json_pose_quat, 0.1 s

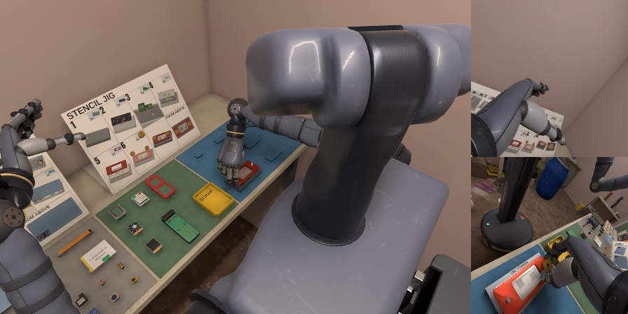R 449 -312 47, 0 1 -100, -44 90 0, 21, tips 15 29 124, 23 66 126, 6 64 126, -10 40 66, -21 39 59. L 588 75 440, 18 -98 -9, -95 -15 -29, 96, tips 15 12 123, 21 -106 124, 4 -106 125, -13 -107 122, -28 -104 102. Base. Camera -1 225 824, 46 -55 -70, -77 -64 0
{"right": {"position": [0.449, -0.312, 0.047], "rotation": [0.002, -0.227, 0.974, 0.002], "gripper": 0.021, "thumb": [0.015, 0.029, 0.124], "index": [0.023, 0.066, 0.126], "middle": [0.006, 0.064, 0.126], "ring": [-0.010, 0.040, 0.066], "little": [-0.021, 0.039, 0.059]}, "left": {"position": [0.588, 0.075, 0.440], "rotation": [0.352, 0.492, -0.549, 0.576], "gripper": 0.096, "thumb": [0.015, 0.012, 0.123], "index": [0.021, -0.106, 0.124], "middle": [0.004, -0.106, 0.125], "ring": [-0.013, -0.107, 0.122], "little": [-0.028, -0.104, 0.102]}, "base": [0.000, 0.000, 0.000]}

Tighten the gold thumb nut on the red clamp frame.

{"right": {"position": [0.448, -0.313, 0.048], "rotation": [-0.001, -0.115, 0.993, 0.000], "gripper": 0.005, "thumb": [0.016, 0.038, 0.122], "index": [0.023, 0.062, 0.125], "middle": [0.006, 0.060, 0.124], "ring": [-0.010, 0.040, 0.064], "little": [-0.021, 0.040, 0.057]}, "left": {"position": [0.587, 0.074, 0.441]}}
